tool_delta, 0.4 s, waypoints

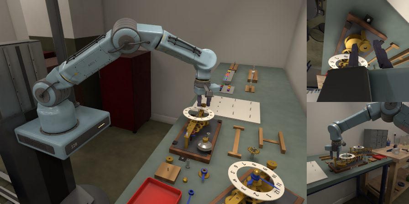R 208 369 797, 0 100 -1, 96 0 28, 34. Base. Camera 461, 0 41 91, 100 0 0

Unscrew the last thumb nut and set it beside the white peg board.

R512506499501500598501 B500500500
